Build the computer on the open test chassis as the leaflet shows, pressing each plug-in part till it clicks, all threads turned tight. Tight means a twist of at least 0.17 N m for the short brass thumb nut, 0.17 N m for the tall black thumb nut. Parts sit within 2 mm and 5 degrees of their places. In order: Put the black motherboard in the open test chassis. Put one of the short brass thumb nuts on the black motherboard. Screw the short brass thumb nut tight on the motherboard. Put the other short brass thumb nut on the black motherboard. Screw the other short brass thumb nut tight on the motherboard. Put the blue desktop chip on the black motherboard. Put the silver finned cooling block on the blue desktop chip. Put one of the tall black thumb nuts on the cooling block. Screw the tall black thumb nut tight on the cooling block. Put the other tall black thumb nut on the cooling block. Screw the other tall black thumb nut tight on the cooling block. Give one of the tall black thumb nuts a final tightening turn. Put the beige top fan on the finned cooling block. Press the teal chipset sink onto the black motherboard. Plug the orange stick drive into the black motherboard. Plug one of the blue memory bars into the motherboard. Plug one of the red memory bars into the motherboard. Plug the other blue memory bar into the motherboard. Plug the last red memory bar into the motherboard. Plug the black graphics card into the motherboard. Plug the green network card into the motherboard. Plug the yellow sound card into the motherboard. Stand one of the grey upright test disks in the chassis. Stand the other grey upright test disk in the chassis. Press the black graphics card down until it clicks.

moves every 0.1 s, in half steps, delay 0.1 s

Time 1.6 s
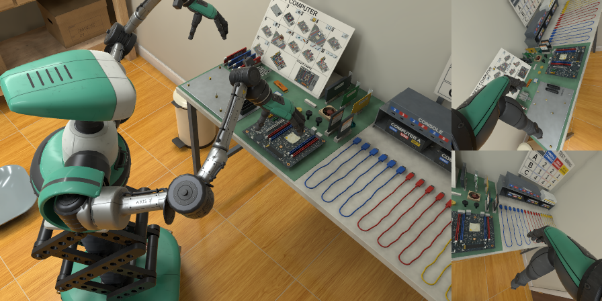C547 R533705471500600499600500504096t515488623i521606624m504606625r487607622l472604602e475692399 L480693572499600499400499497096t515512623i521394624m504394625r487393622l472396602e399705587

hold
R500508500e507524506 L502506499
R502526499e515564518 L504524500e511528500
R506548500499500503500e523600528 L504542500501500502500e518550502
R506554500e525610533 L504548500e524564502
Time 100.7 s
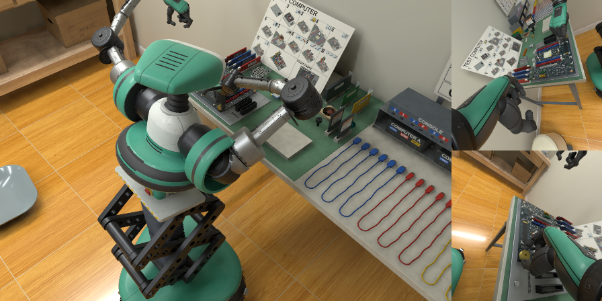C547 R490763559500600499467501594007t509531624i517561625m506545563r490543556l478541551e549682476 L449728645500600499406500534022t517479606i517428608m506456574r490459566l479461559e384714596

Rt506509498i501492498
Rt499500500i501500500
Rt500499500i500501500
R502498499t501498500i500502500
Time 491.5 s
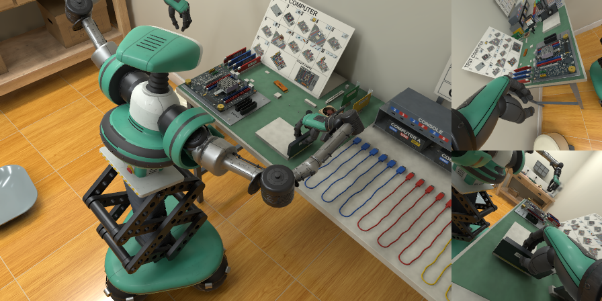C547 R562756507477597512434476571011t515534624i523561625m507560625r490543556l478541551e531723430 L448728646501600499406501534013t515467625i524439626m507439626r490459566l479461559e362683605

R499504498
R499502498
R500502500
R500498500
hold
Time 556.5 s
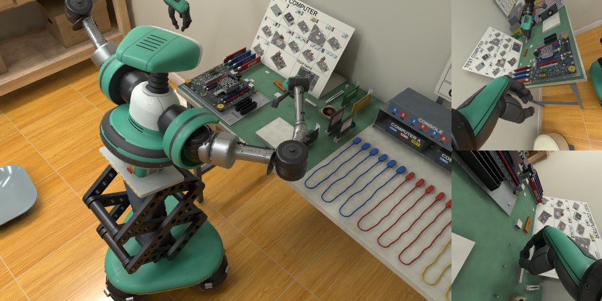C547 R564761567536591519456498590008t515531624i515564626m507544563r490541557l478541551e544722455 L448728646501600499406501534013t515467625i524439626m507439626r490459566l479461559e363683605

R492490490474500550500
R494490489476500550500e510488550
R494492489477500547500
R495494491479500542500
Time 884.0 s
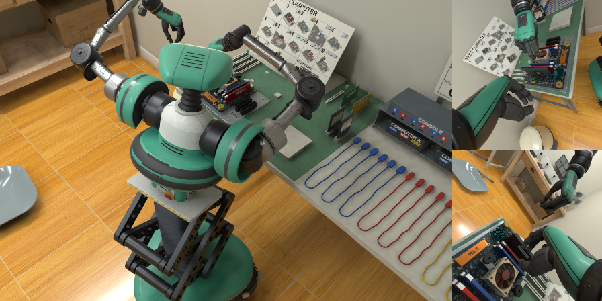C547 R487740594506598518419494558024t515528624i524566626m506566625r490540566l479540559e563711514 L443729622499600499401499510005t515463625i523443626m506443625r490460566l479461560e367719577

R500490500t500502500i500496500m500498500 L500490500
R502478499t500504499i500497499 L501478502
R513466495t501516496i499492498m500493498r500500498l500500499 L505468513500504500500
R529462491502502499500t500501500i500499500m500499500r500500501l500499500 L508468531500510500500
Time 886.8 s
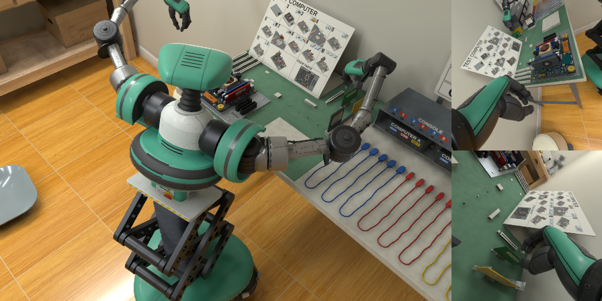C547 R617746567522594525434496575016t515531625i524562626m506562625r490540566l479539559e584724470 L449728646499600499406500534005t515463625i523443626m506443625r490460566l479461560e388703589

R498512501
hold
R499500498
hold
hold
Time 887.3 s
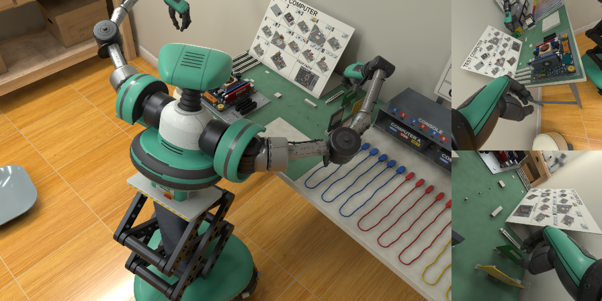C547 R617748567523594525434496575016t515531625i524562626m506562625r490540566l479539559e584725470 L448728646499600500406500534005t515463625i523443626m506443625r490460566l479461560e388703589

hold
hold
hold
R500498500
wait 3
R498502501
R499506503
R498512505
R498516505503500501500
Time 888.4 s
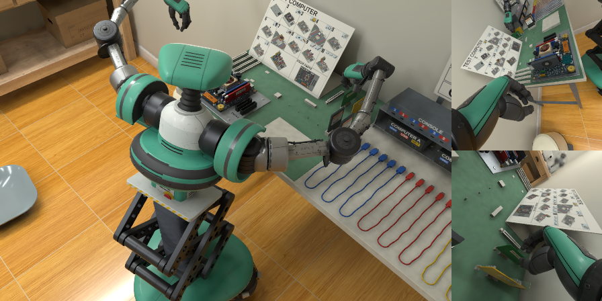C547 R617749568523594525434496575016t515531625i524562626m506562625r490540566l479539559e584725470 L448728646499600500406500534005t515463625i523443626m506443625r490460566l479461560e388703589

R497518503
R498518501
R498514501
R500510500
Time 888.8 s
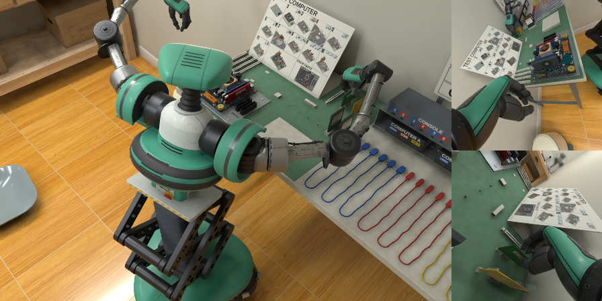C547 R616753568522594526434495575016t515531625i524562626m506562625r490540566l479539559e584727469 L448728646499600500406500534005t515463625i523443626m506443625r490460566l479461560e388703589

hold
hold
Rt500503500i500497500m500497500
Rt500506500i500494500m500495500
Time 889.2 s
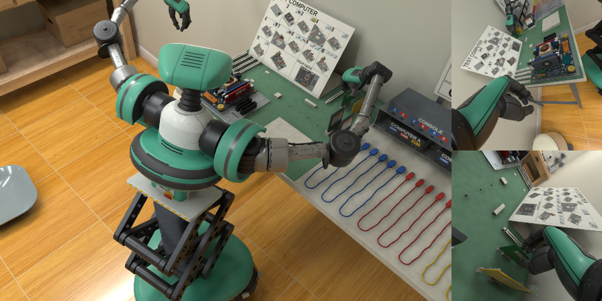C547 R616753568522594526434495575015t515532625i524562626m506562625r490540566l479539559e584727469 L448728646499600500406500534005t515463625i523443626m506443625r490460566l479461560e388703589

Rm500495500
Rt500505500i500494500m500495500
Rt500505500i500494500m500495500
Rt500505500i500494500m500495500
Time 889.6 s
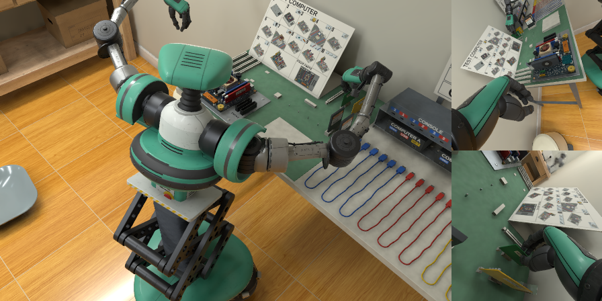C547 R616753568522594526434495575002t515538625i524555626m506555625r490540566l479539559e584727469 L448728646499600500406500534005t515463625i523443626m506443625r490460566l479461560e388703589

Ri499497500m500497500
Rt500506497i499496498m500498498
Rt501512495i498494497m499496497r500500497l500500497
Rt502516493i498492496m499494496l501500497
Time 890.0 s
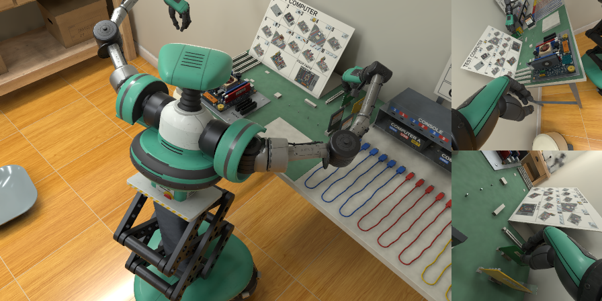C547 R616753568522594526434495575000t515541624i524552626m506553625r490540564l478539558e584727469 L448728646499600499406500534005t515463625i523443626m506443625r490460566l479461560e388703589

Ri498493497r500500497
Ri498492497m500493497r500500497l501501498
R499488498l501501498
R497478497r500500497l500500498
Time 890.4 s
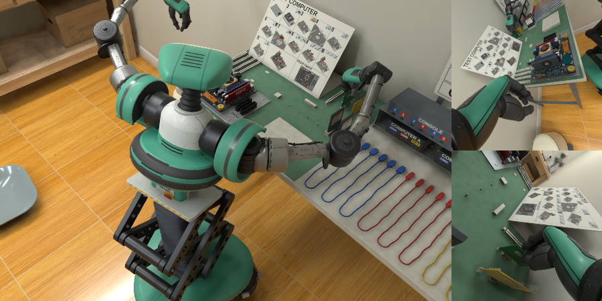C547 R616752568522594526434495575000t515541624i524552626m507553625r490540561l479540555e584727469 L448728646499600500406500534005t515463625i523443626m506443625r490460566l479461560e388703589

R485460489r500500497l500500498
R469450480e502482476
R442446464r500501497l500501498e501484451
R417452454e499490434
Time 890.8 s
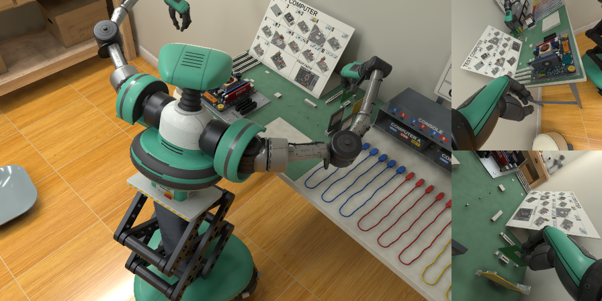C547 R610744564523594526434495575000t515541624i524552626m507553625r490540558l479540553e584724464 L448728646499600499406500534005t515463625i523443626m506443625r490460566l479461560e388703589

R401454447e495490431
R396458451r500501499l500501499e493492436
R392456468e494486462
R389462488497500503500
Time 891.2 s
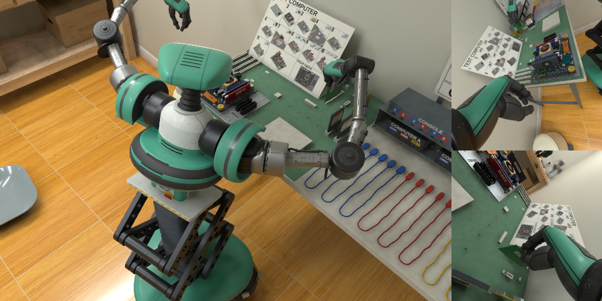C547 R589735555523594526434495575000t515541624i524552626m507553625r490541557l478541552e583723451 L448728645499600499406500534005t515463625i523443626m506443625r490460566l479461560e388704589

R390462520498500505500r499501499
R392470543498502505500
R394474559498502505500e505478564
R399474566498502505500
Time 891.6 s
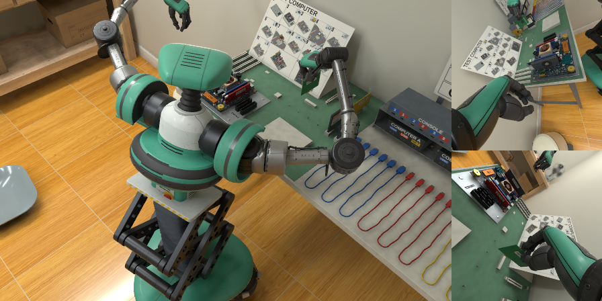C547 R567729562521595524436495576000t515541624i524552626m507553625r490542556l478542551e584719459 L448728646499600500406500534005t515463625i523443626m506443625r490460566l479461560e388703589

R399474568500502504500
R399476568500502506500
R399476566500502506500e484472587
R401476567500502504500e476462584
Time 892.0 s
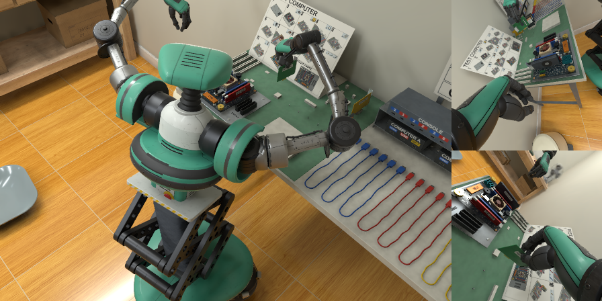C547 R544723578517596522437493578000t515541624i524552626m507553625r490542556l478542551e582714477 L449728646499600500406500534005t515463625i523443626m506443625r490460566l479461560e388703589

R401476567500502504500
R399474566500502504500
R399476566500502504500
R399476568500502504500
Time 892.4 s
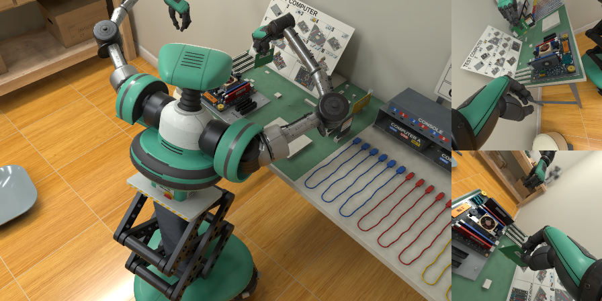C547 R523718592515597520439493579000t515541624i524552626m507553625r490542556l478542551e574706496 L448728646499600500406500534005t515463625i523443626m506443625r490460566l479461560e388703589

R401478567500502506500e440466578
R401478567500504506500
R399486568
R399500568501502504500
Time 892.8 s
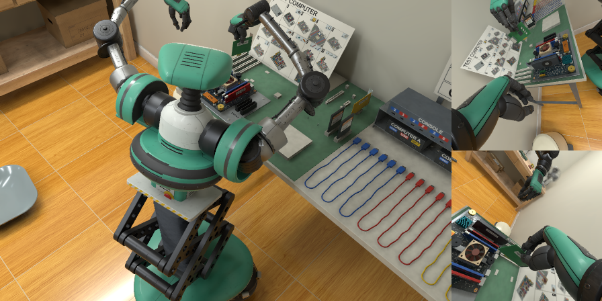C547 R505715604513597519441492580000t515541624i524552626m507553625r490542556l478542551e560700512 L448728646499600500406500534005t515463625i523443626m506443625r490460566l479461560e388703589

R404530564500502504500e429498557
R416558560500502504500
R440588544501502504500
R462602529
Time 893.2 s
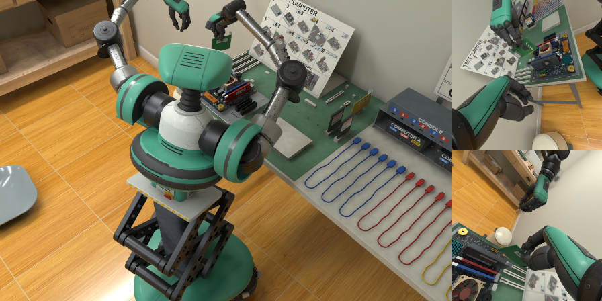C547 R486729617510598518442491581000t515541624i524552626m507553625r490542556l478542551e547703524 L448728646500600499406500534005t515463625i523443626m506443625r490460566l479461560e388704589

R483600513
R495582504e513530501
R500558500
R500536500
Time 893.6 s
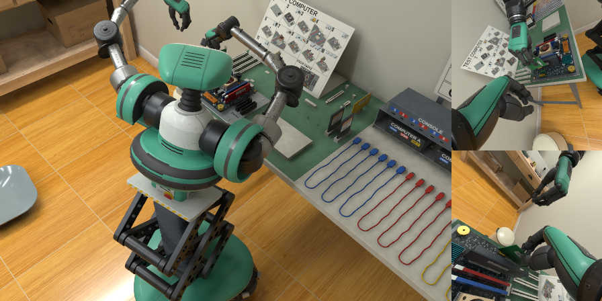C547 R485744618510598519442490581000t515541624i524552626m507553625r490542556l478542551e549709525 L448728646500600500406500534005t515463625i523443626m506443625r490460566l479461560e388703589

R502516499
hold
hold
hold
hold
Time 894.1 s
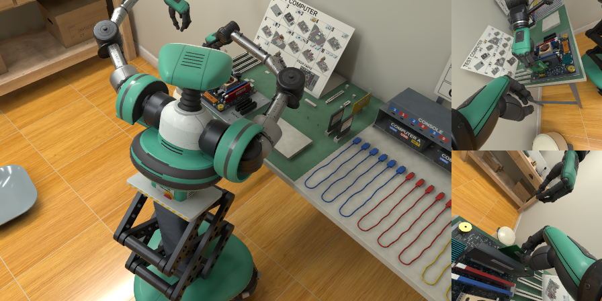C547 R485745618510598519442490581000t515541624i524552626m507553625r490542556l478542551e549710525 L448728646499600500406500534005t515463625i523443626m506443625r490460566l479461560e388703589

R499500498
R499502498500498500500
R501506497499496498500
R501508497501494497500t502513495m499493496r500501500
R500510496501494497500
R499510496500496500500
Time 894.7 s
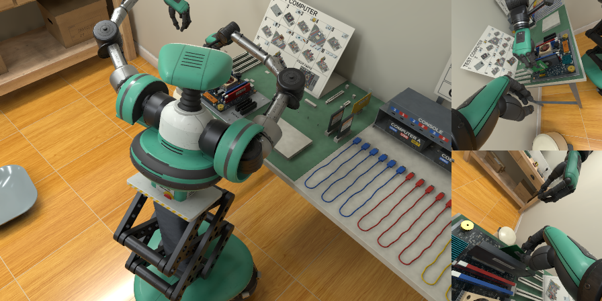C547 R485747617510598520439490579000t515541624i524552626m506553625r490543556l478542551e550712525 L448728646499600500406500534005t515463625i523443626m506443625r490460566l479461560e388703589

R499508498
R500506500
R502506499
R502506499
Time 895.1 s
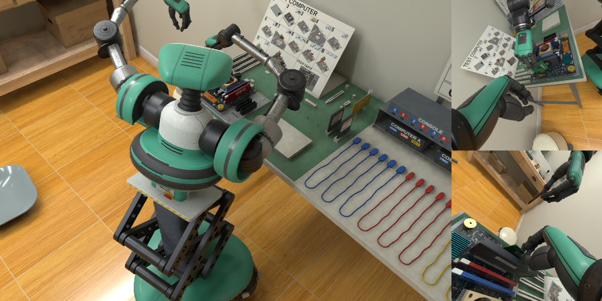C547 R485749617510598519438491578000t515541624i524552626m506553625r490543556l478542551e550713525 L448728646500600500406500534005t515463625i523443626m506443625r490460566l479461560e388703589

R503504501
R503502501
R503502503502500499500
R503500501503500497500
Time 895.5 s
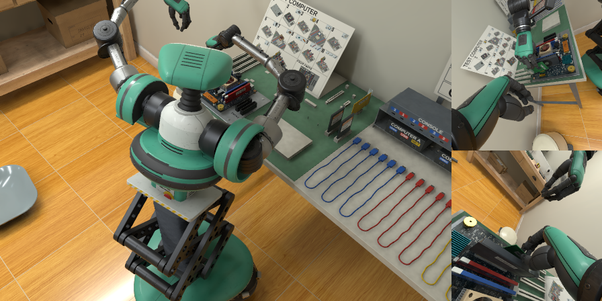C547 R486750617510598520438490578000t515541624i524552626m506553625r490543556l478542551e550713525 L448728646499600500406500534005t515463625i523443626m506443625r490460566l479461560e388703589

R499500498504500494500
R494500496507500491500
R491502493510498488500
R490502491512498487500
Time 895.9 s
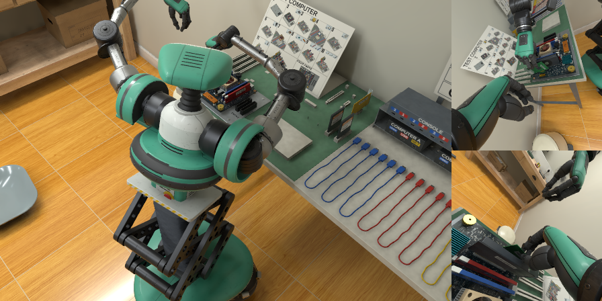C547 R485750617514596523438490578000t515541624i524552625m506553625r490543556l478542551e550711525 L448728646499600500406500534005t515463625i523443626m506443625r490460566l479461560e388703589

R490504491510500488500
R493508492509502490500
R494508496506500493500
R497508497
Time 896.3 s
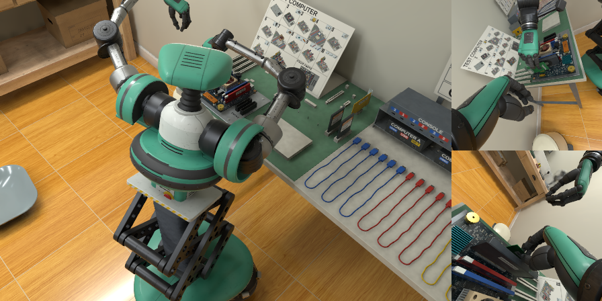C547 R484750616522593531437489577000t515541624i524552625m506553625r490543556l478542551e550710524 L448728646499600500406500534005t515463625i523443626m506443625r490460566l479461560e388703589

Re496494501
hold
hold
hold
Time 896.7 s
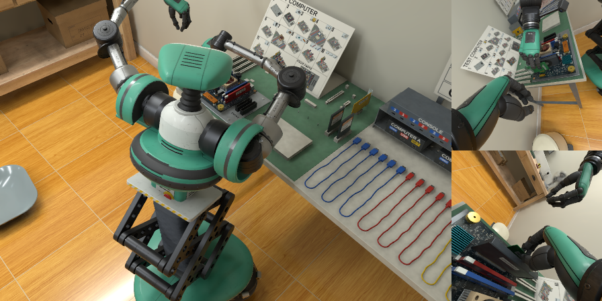C547 R484750616522592531437489577000t515541624i524552625m506553625r490543556l478542551e550708524 L448728645499600500406500534005t515463625i523443626m506443625r490460566l479461560e388703589

R502510499t504523490i497488494m499489494
R501516497t506534482i495482491m498484491
R501520497t506535481m498483490
R499522496m498483490
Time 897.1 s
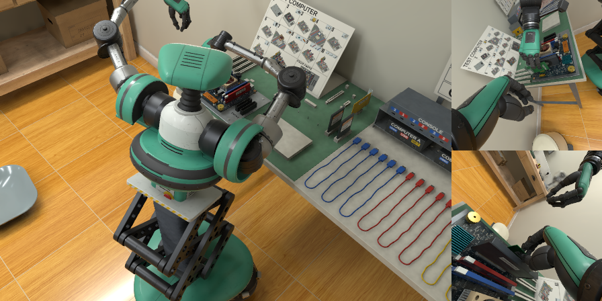C547 R484750616522592532437489577000t514542623i524551625m507553624r490543556l478542551e550709524 L448728645499600500406500534005t515463625i523443626m506443625r490460566l479461560e388703589

R499524498i495482491
R500524500
R503522501
R502522499
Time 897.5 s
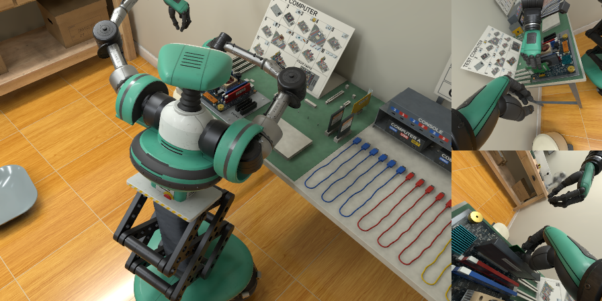C547 R483751615522592532436489576000t514542623i525551625m506553624r490543556l478542551e550709524 L448728645499600500406500534005t515463625i523443626m506443625r490460566l479461560e388703589

R502524499
R502526499t506534480
hold
R502528499
hold
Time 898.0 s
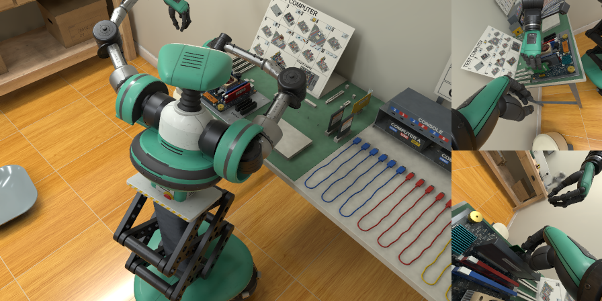C547 R483751615522592533437488576000t513543623i525551625m506553624r490543556l478542551e551709524 L448728645499600500406500534005t515463625i523443626m506443625r490460566l479461560e388703589

hold
R502520499t503518492i496491496m500491495
R500516500t501500500i500499500m500499500
R500514500t500499500i500501500m500501500
Rt500499500i501501500m499501500
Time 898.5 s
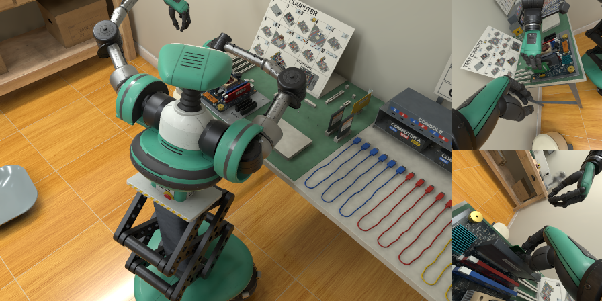C547 R483752615522592532437489576000t512541623i525553626m506555625r490543556l478542551e550710524 L448728645499600500406500534005t515463625i523443626m506443625r490460566l479461560e388703589

R503506501t501498500i500502500m500502500
R501504502t502497500i500502499m500502499
R501498502t502496500i500503499m500502499
R499492503t502496501
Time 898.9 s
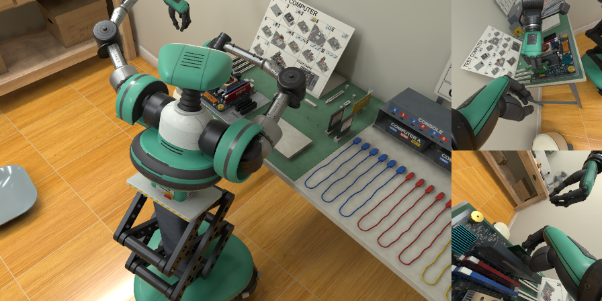C547 R483752615522592531437490577002t513540623i525555625m506557624r490543556l478542551e550710524 L448728646500600500406500534005t515463625i523443626m506443625r490460566l479461560e388703589

R499482503t501496500i500501500m500500501
R502474499500500500500t501495501i500505501m500503501r500499502l500499501
R514464492t500495501i499505501m500504501
R535460485t501496501r500498506l501498505
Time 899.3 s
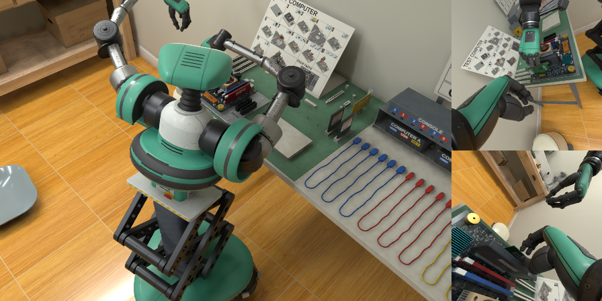C547 R484747615522593531437490577011t514534624i525560625m506560625r490542558l478541552e550708524 L448728646500600500406500534005t515463625i523443626m506443625r490460566l479461560e388703589

R569472472499500498500i499502500r500499504l500500504e549490460
R596488460m500501500l501499503e570498442
R616498452499500498500t500499500r500500502l500500502e578508430
R622500450497500499500r500500502e577518422
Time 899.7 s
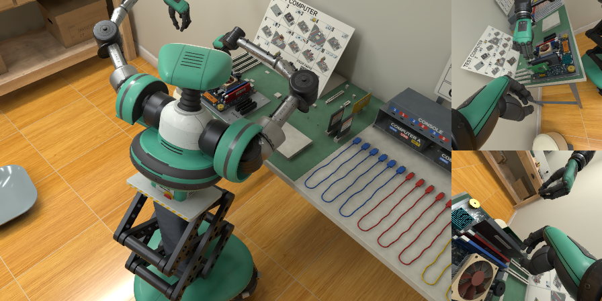C547 R505743607523592531437491577015t515532624i524562625m506562625r490541563l478540557e563707513 L448728646500600499406500534005t515463625i523443626m506443625r490460566l479461560e388704589

R623500452497500497500r500500502l500500502e570520418
R622500450r500500502e560516415
R622502450497498497500r500500502e553518414
R624500449l501500501e545522415
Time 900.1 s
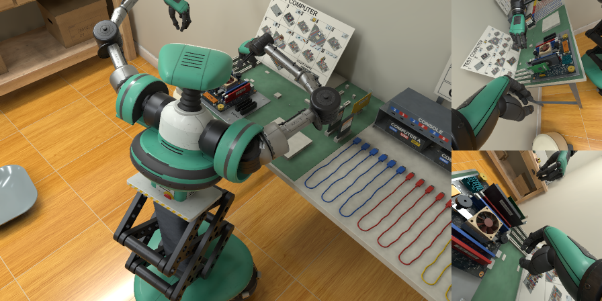C547 R527743598524592530436492576016t515532624i524562625m506562625r490541565l478540558e576711495 L448728646500600499406500534005t515463625i523443626m506443625r490460566l479461560e388703589

R624502449497500497500r500499501e537526418
R624500449497500497500e529518418
R622500450
R622498450497500499500
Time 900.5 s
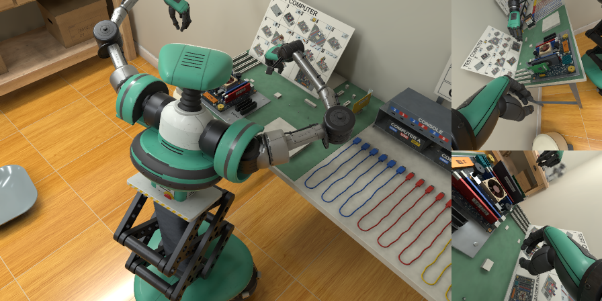C547 R552743587525592529435494576016t515532624i524562625m506562625r490540566l479540559e582716478 L448728646500600499406500534005t515463625i523443626m506443625r490460566l479461560e388704589

R622500450497500497500
R622500450
R620500450499500496500e504508447
R620500450
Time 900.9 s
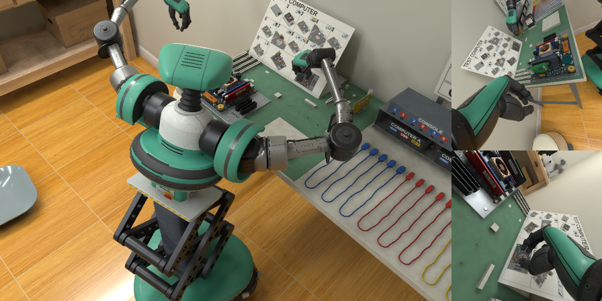C547 R580743576527592528435496576016t515532624i524562625m506562625r490540566l479540559e584719466 L448728646500600500406500534005t515463625i523443626m506443625r490460566l479461560e388703589

R620498449497498497500
R620500449
R622498450
R620500450499500498500e500500494
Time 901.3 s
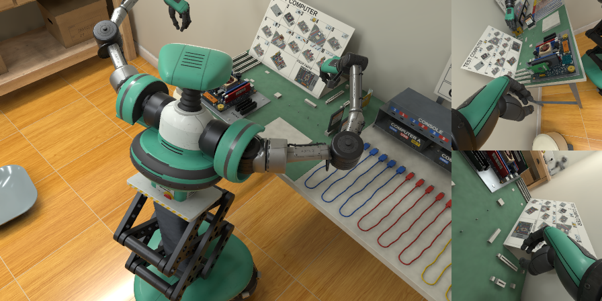C547 R602743567527592528434497575016t515532624i524562625m506562625r490540566l479540559e584721461 L448728646500600500406500534005t515463625i523443626m506443625r490460566l479461560e388703589

R615500453499500496500e499494503
R603502457
R573518468
R544536481
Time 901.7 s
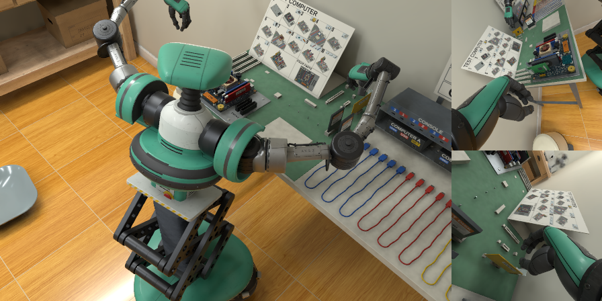C547 R624745558528592527434498575016t515532624i524562625m506562625r490540566l479540559e584721462 L448728646499600500406500534005t515463625i523443626m506443625r490460566l479461560e388703589

R521538492
R507528497
R500514500499500498500
hold
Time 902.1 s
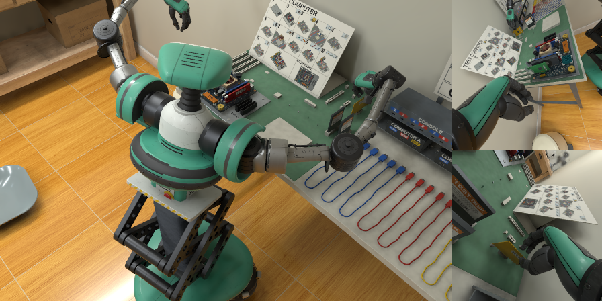C547 R626750557529592527434499575016t515532624i524562625m506562625r490540566l479540559e584723461 L448728646499600500406500534005t515463625i523443626m506443625r490460566l479461560e388703589

hold
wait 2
R497498499501500502500
R497500499503500503500
R500508500503498503500
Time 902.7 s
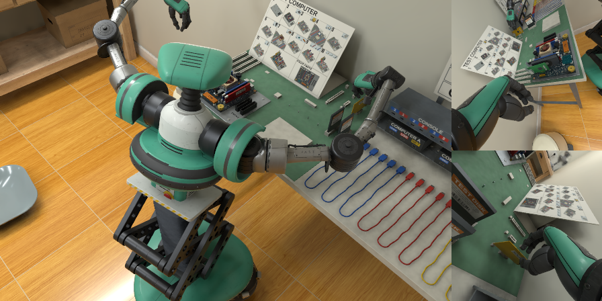C547 R625750557528592528434497575016t515532624i524562625m506562625r490540566l479540559e584723461 L448728646499600500406500534005t515463625i523443626m506443625r490460566l479461560e388703589

R500516500503498501500
R500516500503500501500
R499512498
R499506498
